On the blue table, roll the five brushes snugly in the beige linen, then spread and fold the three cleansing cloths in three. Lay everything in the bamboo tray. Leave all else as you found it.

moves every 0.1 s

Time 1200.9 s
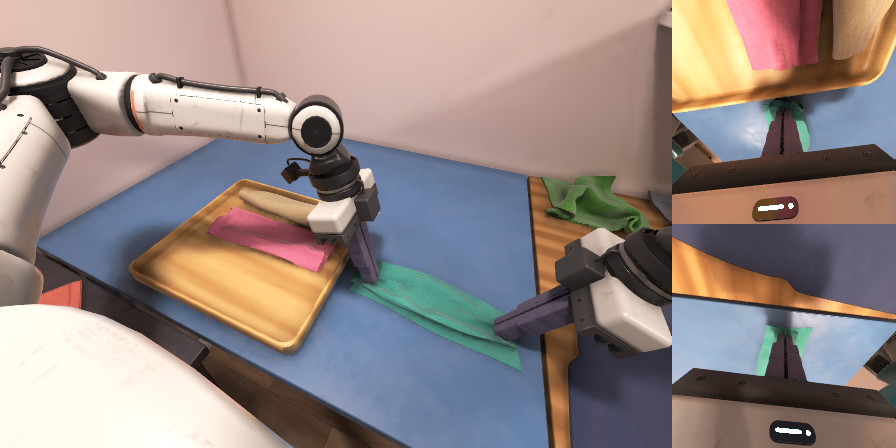C542 R561599299470594516455500411002e620532224 L516599322531594486542500591003e421528328 E532542

R499501498500500500514 L499501499500500500513
hold
R499501498500500500511 L499501498500500501514
R499501497
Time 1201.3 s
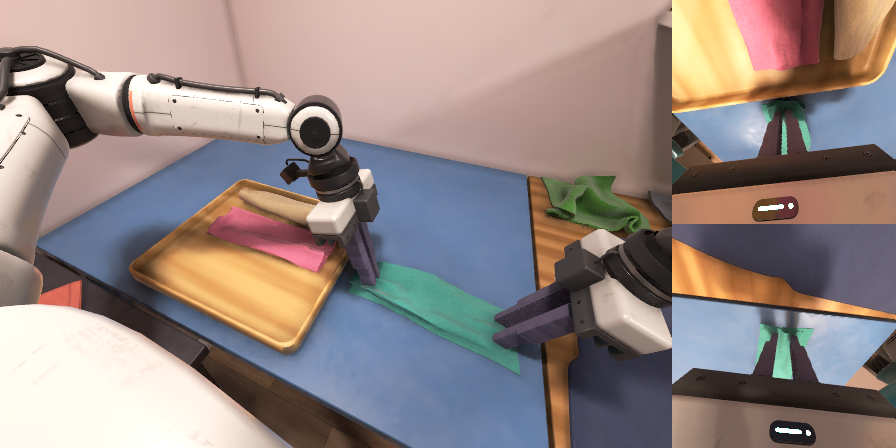C542 R561599298470594516455500411023e621532223 L516599322531594486542500591009e420528328 E532542

R499501497500500500508 L499501498500500500521
R499501498 L499501498
R499501498499500500508 L499501498500500500507
R499501498
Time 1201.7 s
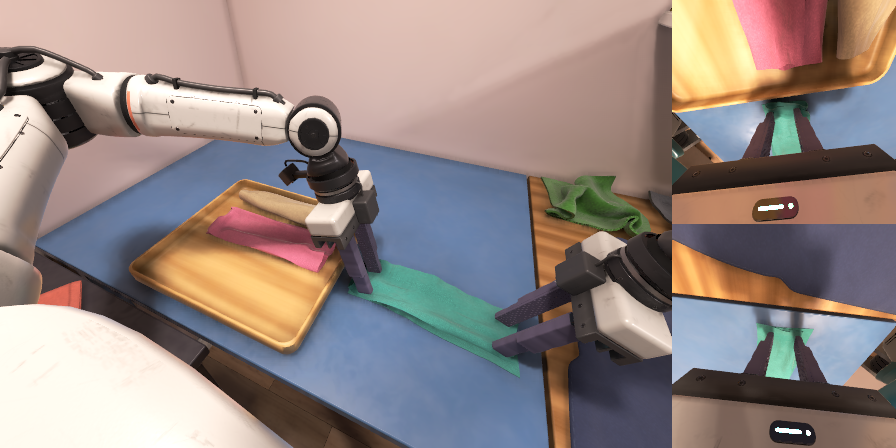C542 R561599297470594516455500411039e621532223 L516599321531594486542500591036e420528327 E532542

L500501499
R499501499
hold
R500501499
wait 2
R500500500 L500499499
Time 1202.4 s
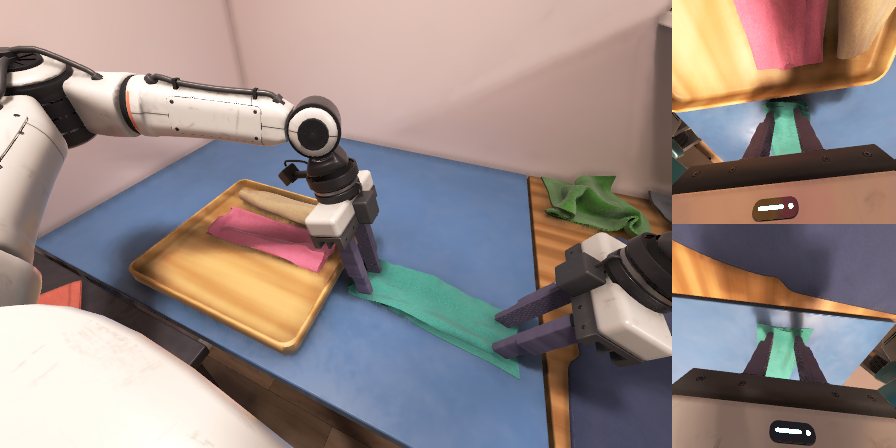C542 R561599297470594515455500411039e621532223 L516599321531594486542499591036e420528327 E532542

R500498500e500496499 L500498499
R500496501e499496501 L500496500
R500494501e499496501 L500494501
R501492502 L501493502499500500500
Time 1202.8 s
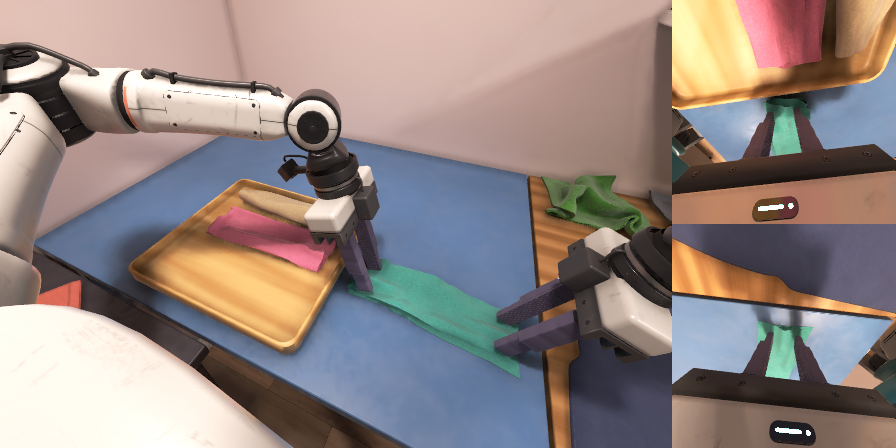C542 R561597297470594515455500411039e621530223 L516597321531594486542500591037e420527327 E532542

R502492504 L502493503
R503494507498500501500 L504494505498501501500
R504495509497500502500 L504495508498501502500
R505496510497500502500 L505496510497500502500
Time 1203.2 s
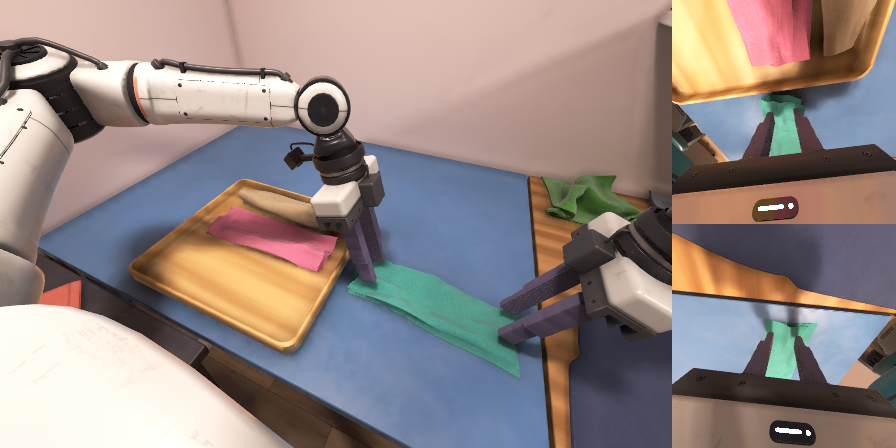C542 R562594300468594512455496411039e619530225 L517594324529594483543503590037e422527328 E532542

R504497510498500501500 L506496510497500501500
R503498508498500501500 L505497507498500501500
R503498506 L503498505
R501499503499500500500 L501499503499500500500
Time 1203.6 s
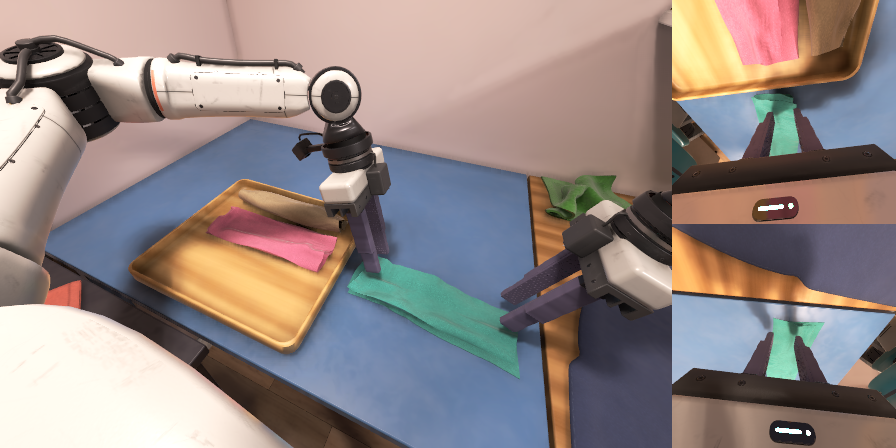C542 R564593303467594510455493411039e618530229 L519593327528594480542507590037e426526329 E532542

hold
R500500500
hold
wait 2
R500501500 L500502500
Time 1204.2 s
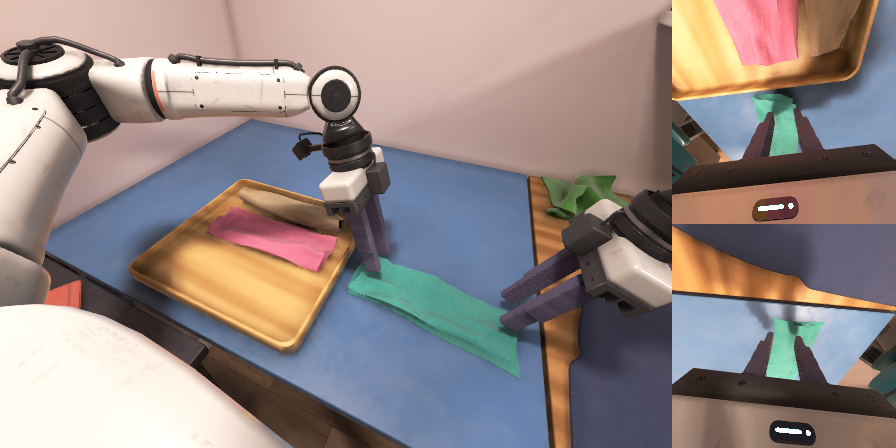C542 R564593304467594509455493411039e617530229 L519593327528594479542507590037e426527329 E532542

R501504501501500500503 L501504501501500500503
R501507501 L501507502
R501508501 L501508502
R501508501 L501508502e499500500
